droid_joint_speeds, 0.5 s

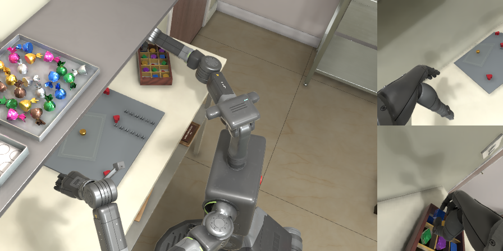R joints 92 60 -76 45 44 -68 59, 574 -717 61, 5 -13 -99, 36 -92 14, 10, tips 18 29 106, 18 64 108, 7 43 67, -10 41 60, -22 40 54. L joints 99 58 -49 105 88 -88 30, 495 238 267, 6 -17 -98, -94 33 -11, 96, tips 15 12 123, 21 -106 124, 4 -106 125, -13 -107 122, -28 -104 102. Torso joints 207. Base. Camera 157 868 1495, 5 -63 -77, -96 -24 13

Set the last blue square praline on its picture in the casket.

[-0.02, -0.05, -0.01, -0.06, -0.05, -0.04, 0.12, 0.93, 0.000, 0.000, 0.000, 0.000, 0.000, 0.000, 0.000, 0.000, 0.000, 0.000, 0.000, 0.000, 0.000, 0.000, 0.000, 0.00, 0.00, 0.00, 0.00, 0.00, 0.00, 0.00, 0.00, 0.000, 0.000, 0.000, 0.000, 0.000, 0.000, 0.000, 0.000, 0.000, 0.000, 0.000, 0.000, 0.000, 0.000, 0.000, 0.000, 0.000, 0.000, 0.000]
